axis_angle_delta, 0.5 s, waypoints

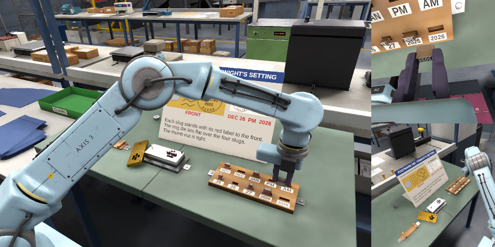R 513 -443 86, 0 0 -100, 0 -100 0, 20. Base. Camera -10 -473 542, 74 45 -51, 49 -87 -6

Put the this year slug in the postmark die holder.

position: 0.3 18.6 1.7; rotation: 0.69 0.71 0.09 0.2; gripper: 1.0
base: 0.0 0.0 0.0
